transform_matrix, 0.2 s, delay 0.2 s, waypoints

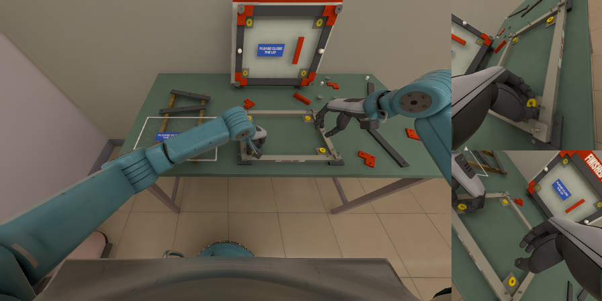R 497 -321 138, 0 0 -100, 95 31 0, 22, tips 15 28 125, 24 65 126, 6 65 125. L 503 -108 20, -1 4 -100, -70 71 3, 18, tips 15 -29 125, 24 -61 125, 6 -63 125. Base. Head 0 55. Camera 160 0 500, 57 0 -82, 0 -100 0
right matrix: -0.311 0.950 -0.001 0.497 0.950 0.311 -0.002 -0.321 -0.001 -0.002 -1.000 0.138; gripper: 0.022; thumb: 0.015 0.028 0.125; index: 0.024 0.065 0.126; middle: 0.006 0.065 0.125
left matrix: -0.714 -0.700 -0.008 0.503 -0.700 0.713 0.037 -0.108 -0.021 0.032 -0.999 0.020; gripper: 0.018; thumb: 0.015 -0.029 0.125; index: 0.024 -0.061 0.125; middle: 0.006 -0.063 0.125
base: 0.000 0.000 0.000
head: -0.001 0.961

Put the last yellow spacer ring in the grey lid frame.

right matrix: -0.324 0.946 0.000 0.497 0.946 0.324 -0.002 -0.321 -0.002 -0.001 -1.000 0.138
left matrix: -0.714 -0.700 -0.008 0.503 -0.700 0.713 0.038 -0.108 -0.021 0.032 -0.999 0.020; gripper: 0.023; thumb: 0.015 -0.027 0.125; index: 0.024 -0.065 0.125; middle: 0.006 -0.064 0.125
head: 0.001 0.961
